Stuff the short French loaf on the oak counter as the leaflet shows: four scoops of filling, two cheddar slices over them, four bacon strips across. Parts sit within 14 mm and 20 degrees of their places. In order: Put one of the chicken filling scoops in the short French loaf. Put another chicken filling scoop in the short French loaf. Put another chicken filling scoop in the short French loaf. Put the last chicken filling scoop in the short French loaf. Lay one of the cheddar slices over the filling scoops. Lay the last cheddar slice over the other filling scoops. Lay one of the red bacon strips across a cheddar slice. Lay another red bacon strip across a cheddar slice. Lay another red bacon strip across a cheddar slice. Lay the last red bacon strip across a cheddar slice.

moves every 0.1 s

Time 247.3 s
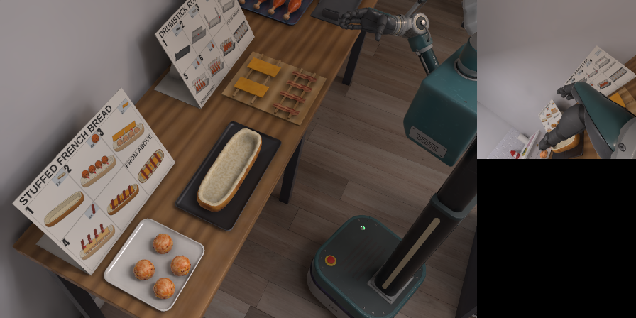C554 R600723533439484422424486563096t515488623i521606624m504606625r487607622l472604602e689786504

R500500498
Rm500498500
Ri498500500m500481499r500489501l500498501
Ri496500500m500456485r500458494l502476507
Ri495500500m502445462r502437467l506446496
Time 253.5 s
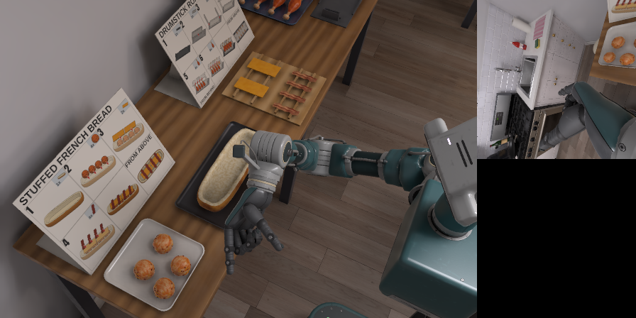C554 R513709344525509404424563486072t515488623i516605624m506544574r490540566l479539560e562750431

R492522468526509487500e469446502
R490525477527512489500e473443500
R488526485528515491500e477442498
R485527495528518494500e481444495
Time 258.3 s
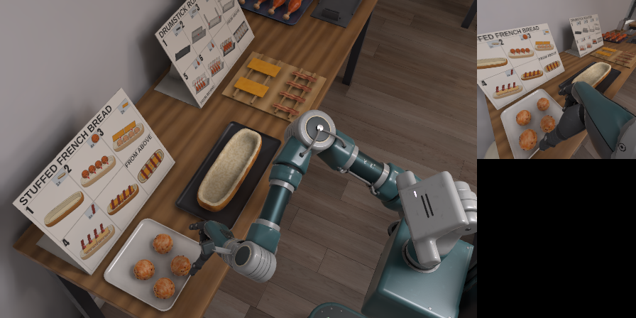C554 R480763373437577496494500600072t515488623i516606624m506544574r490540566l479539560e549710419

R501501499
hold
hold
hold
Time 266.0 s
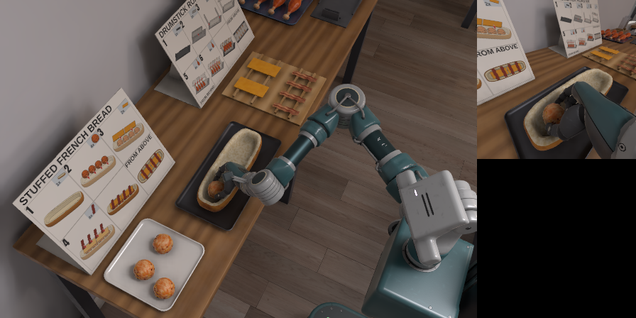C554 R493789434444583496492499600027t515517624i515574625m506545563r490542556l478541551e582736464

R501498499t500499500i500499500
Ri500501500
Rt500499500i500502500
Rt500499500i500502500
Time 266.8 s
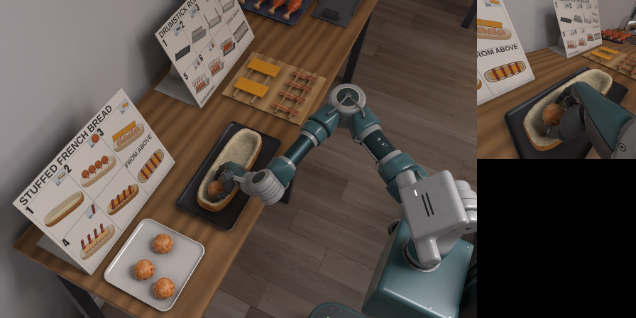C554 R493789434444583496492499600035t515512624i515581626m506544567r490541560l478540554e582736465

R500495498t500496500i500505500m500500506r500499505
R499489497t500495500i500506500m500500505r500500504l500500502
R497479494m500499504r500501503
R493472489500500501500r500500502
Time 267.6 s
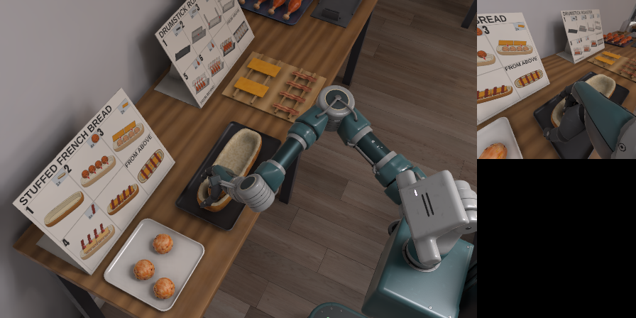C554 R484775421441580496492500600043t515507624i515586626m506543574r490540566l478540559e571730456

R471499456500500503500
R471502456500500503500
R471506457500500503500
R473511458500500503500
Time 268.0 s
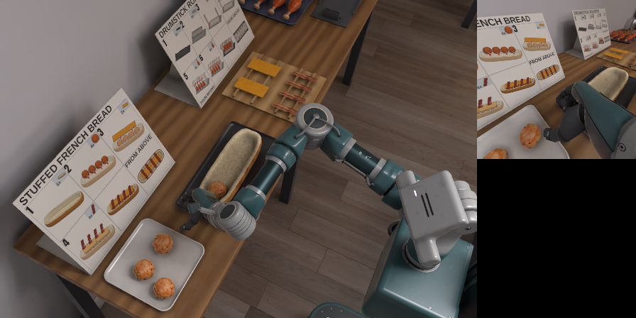C554 R469776401438578496493499600043t515507624i515586626m506543574r490540566l479540559e555731442

R479514466500500503500
R485513477
R492510487
R496506493
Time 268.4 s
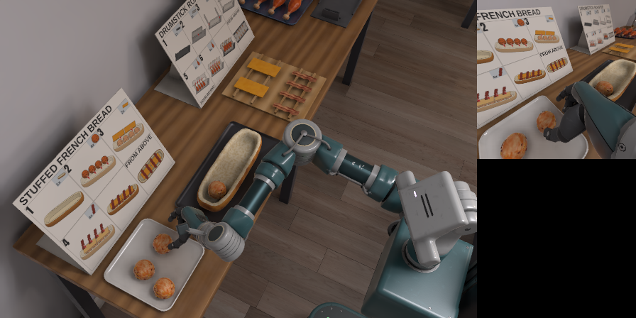C554 R463781393436577496493499600043t515507624i515586626m506543574r490540566l479540559e548734432

R499502497
hold
hold
hold
R495507499
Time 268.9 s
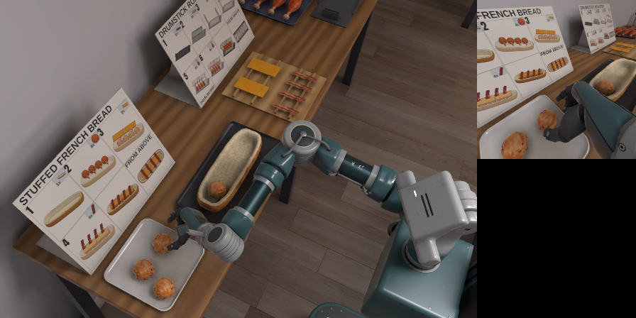C554 R463782393436577496493499600043t515507624i515586626m506543574r490540566l479540559e548735431

R490516498
R487525497
R487527497
R492520498
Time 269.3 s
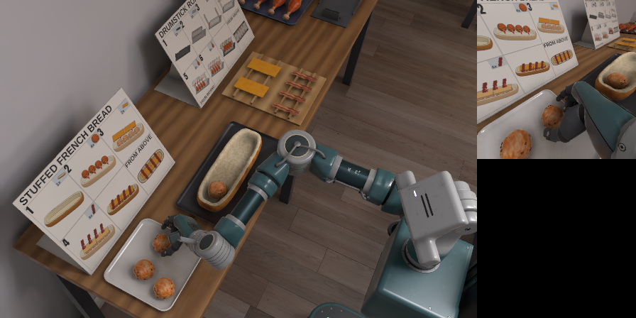C554 R458791392436577496493499600043t515507624i515586626m506543574r490540566l479540559e545740428

R497511499
R500504499
hold
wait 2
Rt500505500i500495500
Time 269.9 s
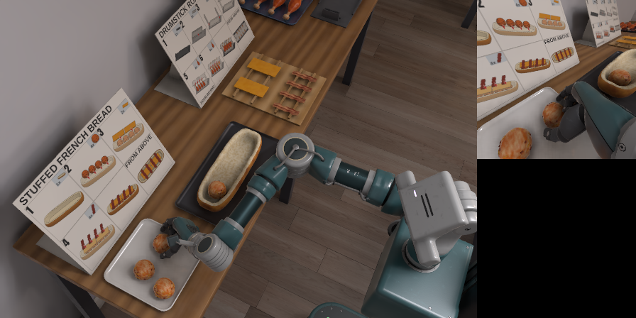C554 R457794392436577496493499600043t515507624i515586626m506543574r490540566l479540559e545742427

Rt500510500i500490500
Rt500511500i500489500
Rt500510500i500489500
Rt500498500i500499500
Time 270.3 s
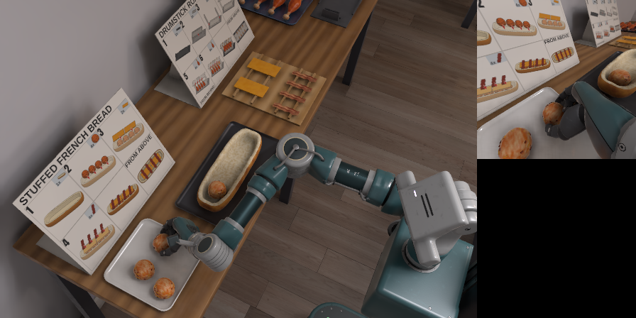C554 R457794392436577496493499600030t515515625i515577626m506543574r490540566l479540559e545742427

Rt501502499i501495499m500500499r500500499
Rt501507499i501491498m500500497r500500497l500500498
Rt501511498i501489498
Rm500500497r500500497l501500497
Rt500513499i501489499m500500497r500500497
R501496500m500500497l501501498
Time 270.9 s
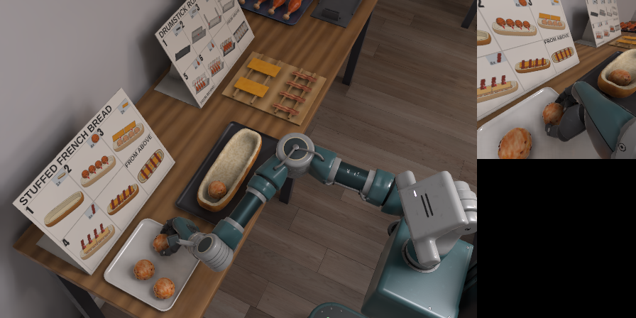C554 R457794392436577496493499600029t515516624i515575625m506544570r490540562l479540556e545742427

R502489500i501488499m500500497r500500497l500500498
R504477503i501488498m500500497l500500498
R507466507m500500497r500500497l500500498
R514461517500500499500
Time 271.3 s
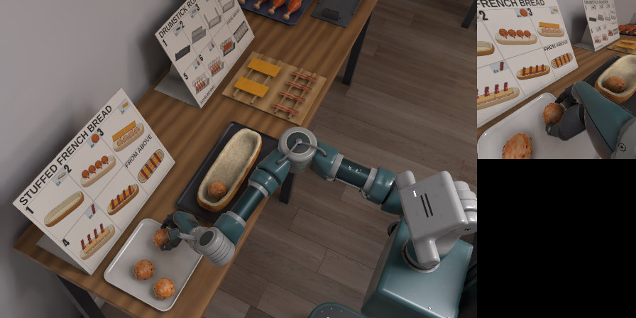C554 R458785394436577496493499600028t514516625i515575626m506544566r490540559l479540554e546737429

R523466529500500498500t502512498m500500497r500501498l500501498
R531475539500500497500
R535486544
R537493545500500498500m500501499r499501499l500501499
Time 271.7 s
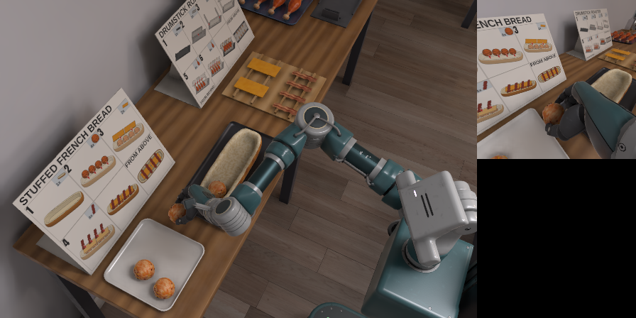C554 R468775406438578496492500600028t515516624i515575626m506544563r490541557l479541552e558730444

R537497545500500497500
R537499544501500497500
R537502544501500497500r500501499
R537504544500500497500
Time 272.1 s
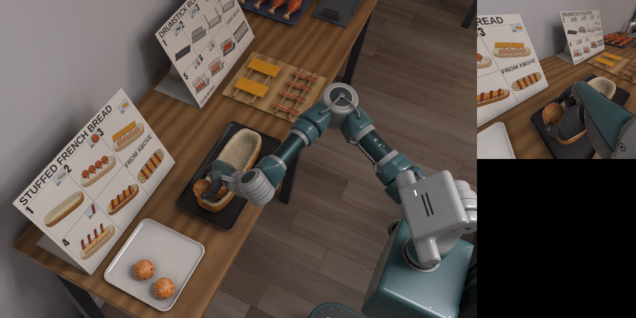C554 R486775427441581496492499600029t515516624i515575626m506545563r490542556l478542551e576729460

R536505544
R532508539500500498500
R525511531
R517511520
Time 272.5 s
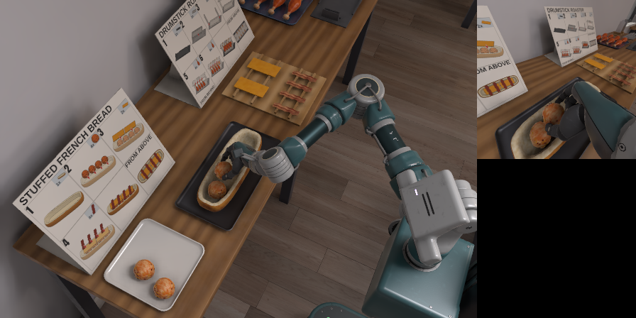C554 R499778444443582496492500600029t515516624i515575626m506545563r490542556l478542551e594732469

R509507510
R504503503
hold
hold
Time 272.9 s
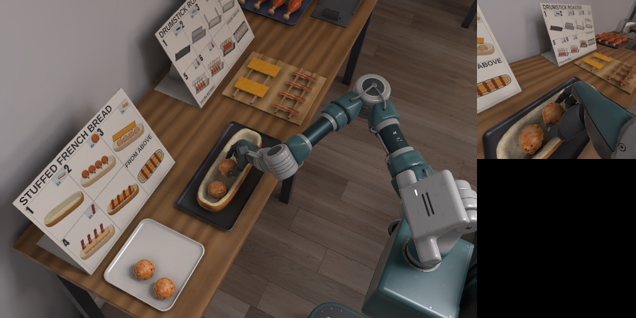C554 R502780447443582496492500600029t515516624i515575626m506545563r490542556l478542551e598733471

hold
R498506499
R496512499
R496519498
R498519499
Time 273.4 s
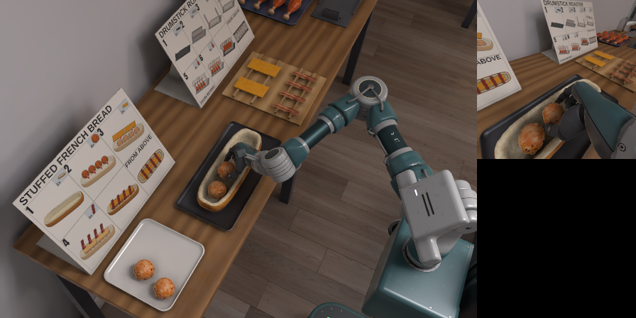C554 R500785447443582496492500600029t515516624i515575626m506545563r490542556l478542551e597735471

R500515499t500511499r500501500
R500507499
R500503498
hold
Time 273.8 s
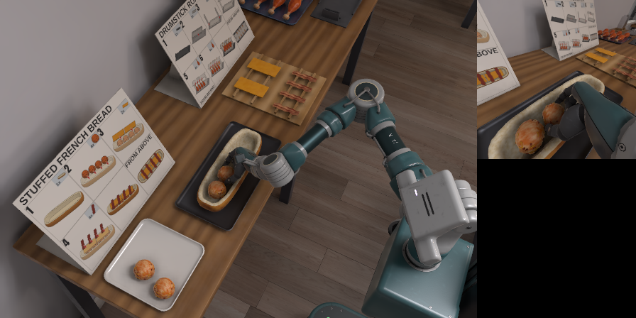C554 R500789447443582496492500600029t514516625i515574625m506545563r490543556l478542551e596738470

hold
hold
R501499499t501506499i501494499
R501498499t500501500i500500501
Rt500499500i500501500
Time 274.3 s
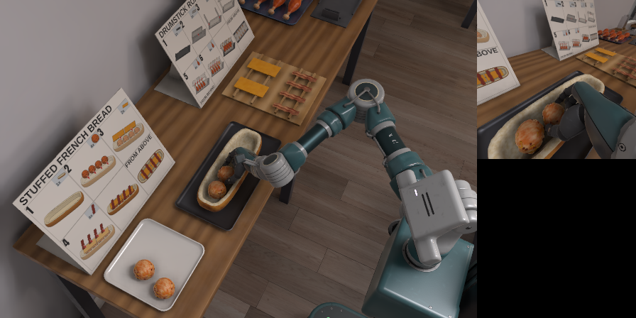C554 R500789447443582496492500600030t514515624i515575626m506545563r490543556l478542551e596737471

Rt500498500i500501500
Rt500498500i500501499
Rt500497500i500503500
Rt500497500i500504500
R500498499t500499500i500504500m500499503r500499502l500499502
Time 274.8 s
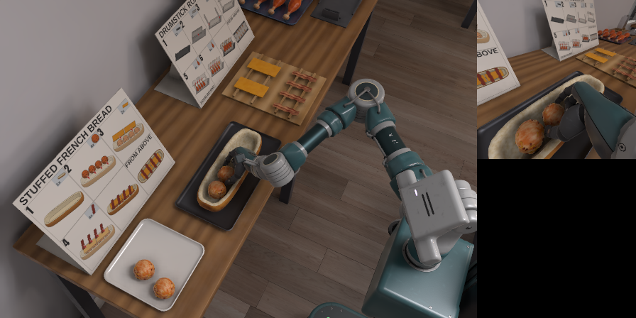C554 R500789447443582496492500600035t514512625i515579626m506545563r490543556l478542551e596737471

R500493498t500495500i500507500m500499507r500497504l501498503
R499486496m500498507r500498506l501498506
R497476490500499500500t501496500m500500506r500499505l500499504
R494470482500498500500m500500505r500500504
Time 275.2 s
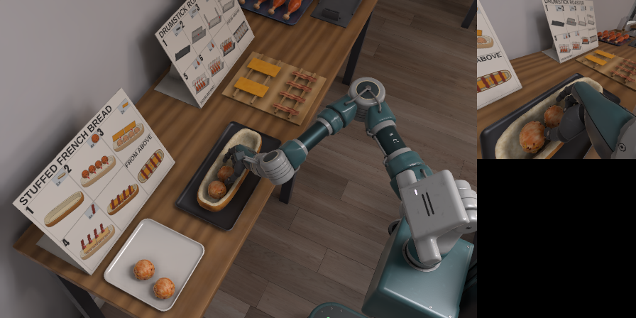C554 R500784446443582495492500600042t514508625i515586626m506543570r490541562l479540556e595735470

R489472468500496501500m500501504r500499503l500500502e481482490
R484479456500495501500r500500502e469484484
R481488449500496501500r500500502e462491481
R480494447500496501500l500500501
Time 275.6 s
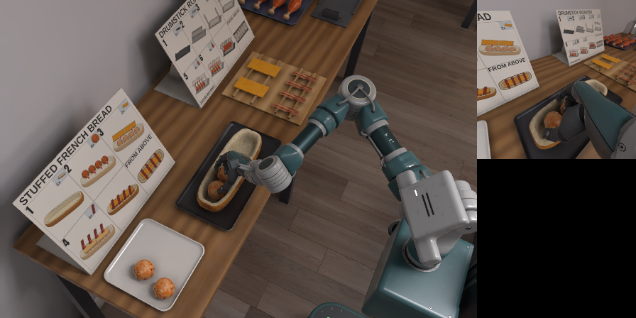C554 R493775430442581492486500599043t515507625i515586626m506544574r490540565l478540558e584729464

R481499447500495502500
R481499448500495502500
R481500448500495502500l501500501
R480500447500495501500
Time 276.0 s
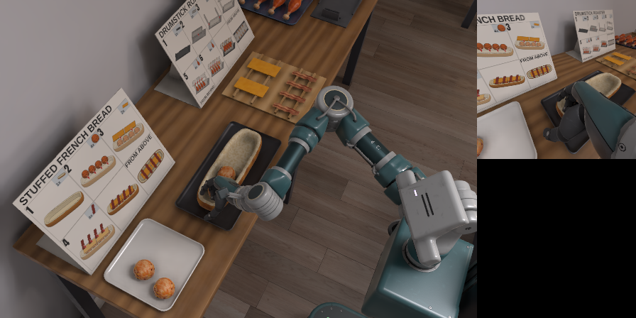C554 R486774411441580489480500598043t515507625i515586626m506544574r490540566l478540559e567729454

R480500446500495501500
R481501447499496502500
R481502448499496502500
R481504448500495502500
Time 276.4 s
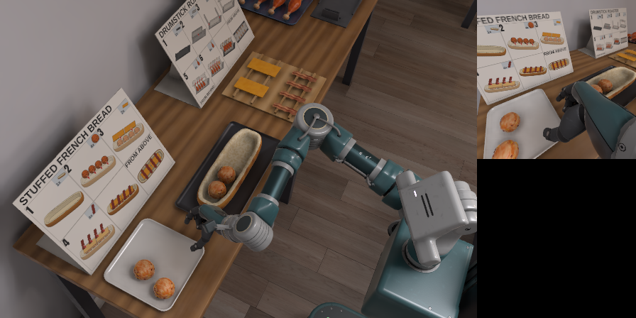C554 R476775386441579484473500596043t515507625i515586626m506544574r490540566l479540560e553730439

R481507448500495502500
R482511451500495502500
R486513460
R491512472499498501500e489515479
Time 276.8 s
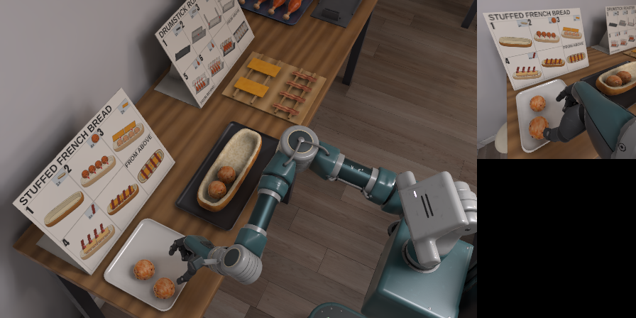C554 R469778368441578480468499595043t515507625i515586626m506544574r490540566l479540560e544733423

R495509484e494518490
R498505493e497516496
R500502497
hold
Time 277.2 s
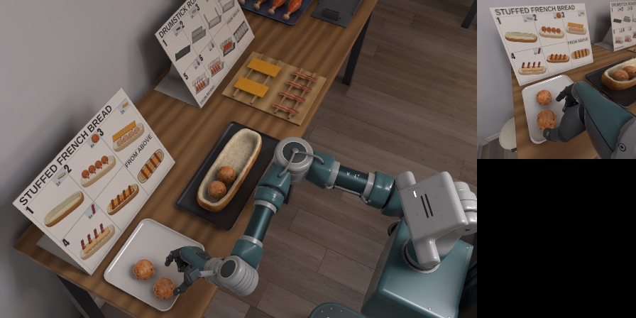C554 R466782362440578479467500594043t515507625i515586626m506544574r490540566l479540560e542738420

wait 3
R501500500
R501500501
hold
hold
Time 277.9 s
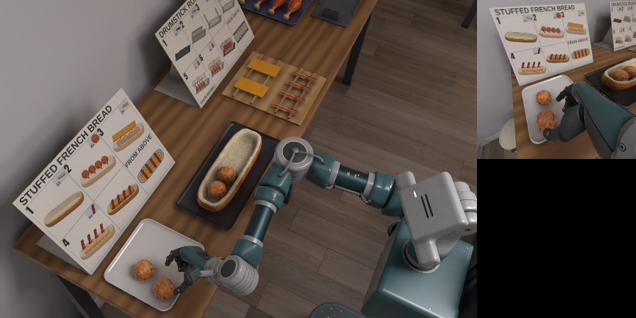C554 R466782363440577479467500594043t515507625i515586626m506544574r490540566l479540560e542738421

hold
R496507497
R490515496e497518494
R486523494
R487526495e497527490
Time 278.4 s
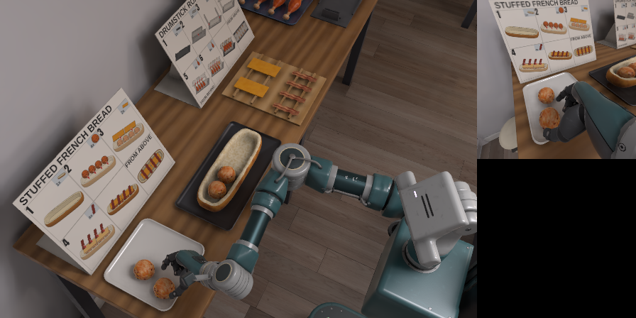C554 R463788362441578479467500594043t515507625i515586626m506544574r490540566l479540560e541744418

R492520496e498520492
R497512498e500509498
Re500500500
R501501500
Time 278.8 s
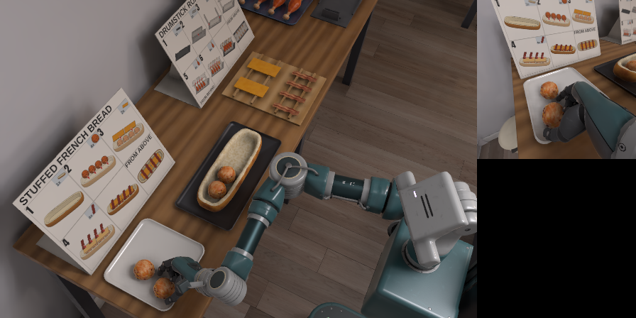C554 R460794361440578479467500594043t515507625i515586626m506544574r490540566l479540560e541749416

hold
hold
Rt500505500i500496500
Rt500510500i500490500
Rt500511500i500489500
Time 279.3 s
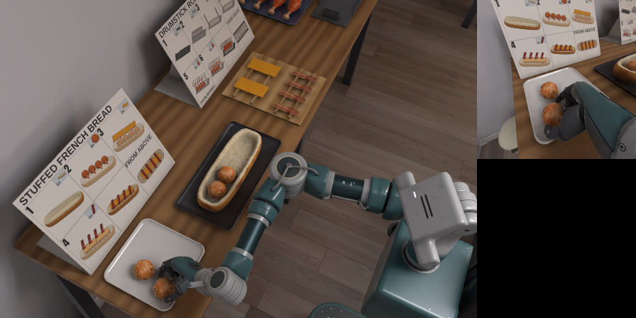C554 R460794361440578479467500594034t515513625i515579626m506544574r490540566l479540560e541748416

Rt500510500i500489500
Rt500499500i501498500
Rt500504499i501494499m500500498r500500498l500500498
Rt500508499i501490498m500500497r500500497
Rt501510499m500500497l500500497
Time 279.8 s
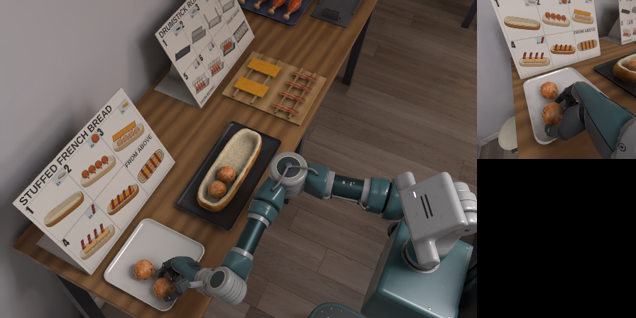C554 R460794361440578479467500594031t515514624i515576626m506544572r490540564l479540558e541748416

Rt501513498i501488498m500500497r500500497
Rm500500497r500500497l501501498
R501496500i501488498m500500497l501501498
R501489501m500500497r500500497l501501498
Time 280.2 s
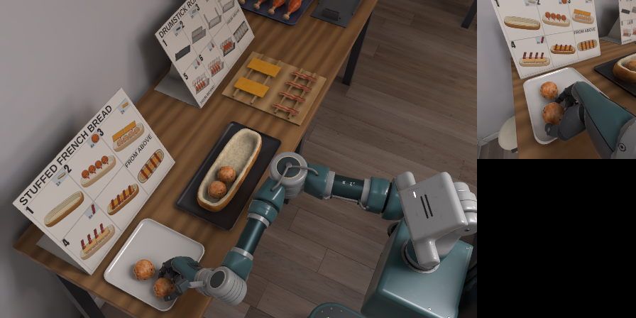C554 R460793361440578479467500594029t516516624i515575625m506544569r490540561l479540555e541748416

R502479503
R504468506500501500500m500500497r500501497l500500498
R509463515501502499500
R514463527501503499500m500500497r500501498l500500498
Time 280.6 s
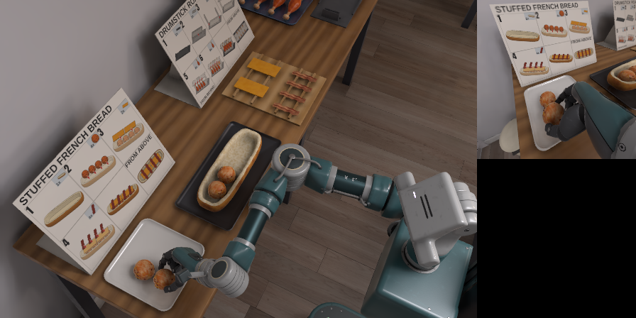C554 R462782364440578480468500595029t516516624i515575625m506544565r490541558l479541553e542742419

R519471539500503499500
R523481546500504499500e520494541
R524490549500504499500m500501499r499501499l500501499
R524495549501504499500
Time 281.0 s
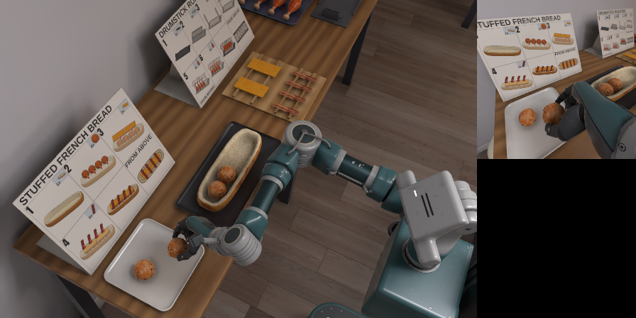C554 R470773380440579483473500596029t516516624i515575625m506544563r490541557l479541552e550737435

R525499549501504498500
R525500549501503498500
R524499549500503499500
R524499549500504499500
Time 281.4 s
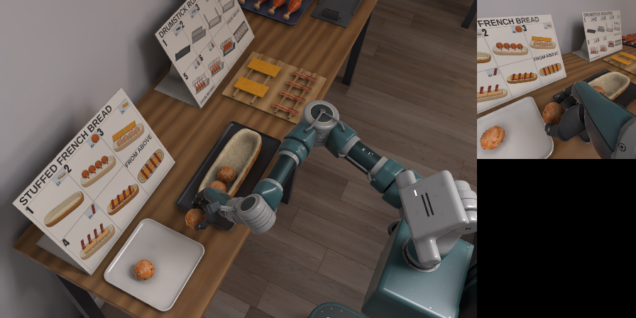C554 R481773403441580487478500597029t516516624i515575625m506545563r490542556l478542551e563737451

R524499549500504499500
R524499548501504498500
R524499549501504498500
R524500548501504499500
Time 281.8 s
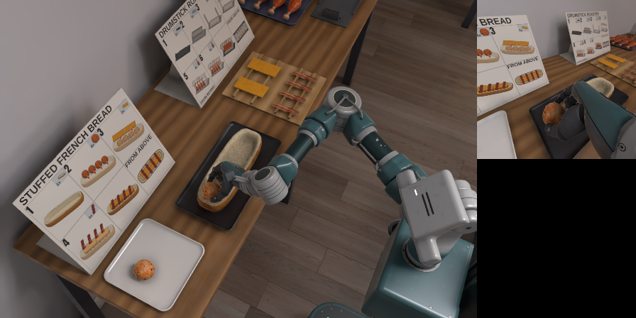C554 R491773425442581491483499599029t516516624i515575625m506545563r490542556l478542551e580737464

R524501549500504499500
R524502549500504498500
R524505548500504498500
R523509546501503499500
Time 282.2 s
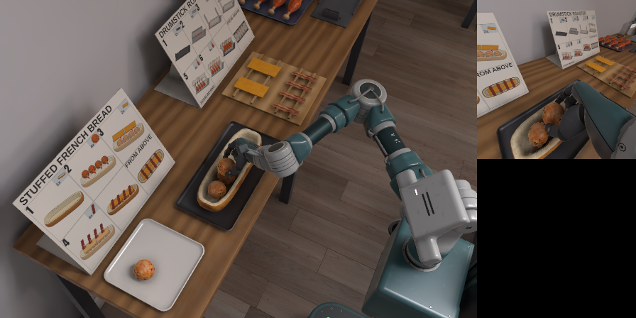C554 R502774446443582494489500599029t516516624i515575625m506545563r490542556l478542551e599738471

R520512541501503499500
R516513531
R510511519500502500500
R505507509
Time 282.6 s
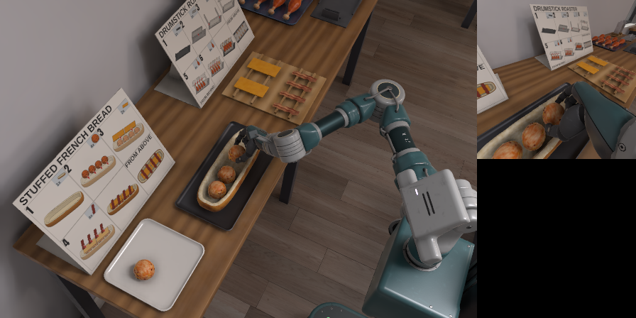C554 R509779460444582496492499600029t516516624i515575625m506545563r490542556l478542551e611741474

R502503503
R501501500
hold
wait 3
R500499498
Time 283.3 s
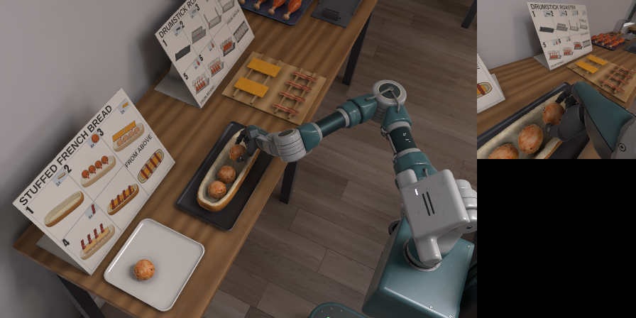C554 R509780461443582496492499600029t516516624i515575625m506545563r490542556l478542551e612742474

R500499497
hold
hold
hold
R498505498
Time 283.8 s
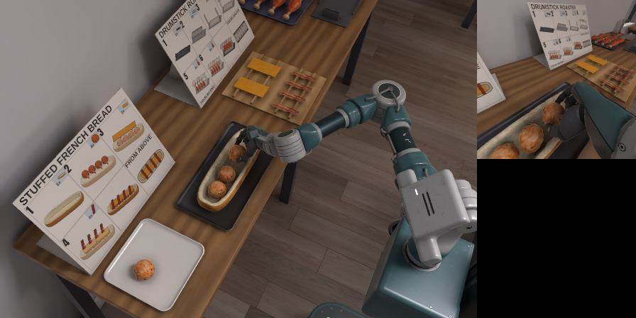C554 R509780460443582496492499600029t516516624i515575625m506545563r490542556l478542551e612742474

R495511497
R495518497
R497519498
R499515498
